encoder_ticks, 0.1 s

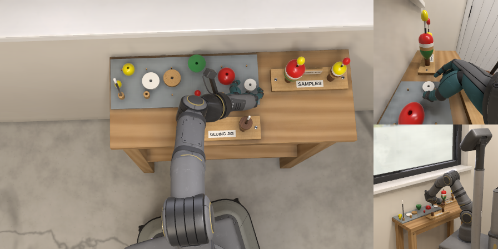R joints -8 24 -20 113 114 -48 -1, 477 -231 43, 56 -39 -73, -58 -82 0, 29, tips 13 10 105, 13 68 106, 6 37 62. Torso joints 443. Camera 187 6 1318, 18 -5 -98, -27 -96 -1
1959,2319,1817,3339,3343,1500,2038,29,13,10,105,13,68,106,6,37,62,443

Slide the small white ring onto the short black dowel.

1961,2319,1813,3347,3331,1510,2050,29,13,11,105,13,68,106,6,37,62,443
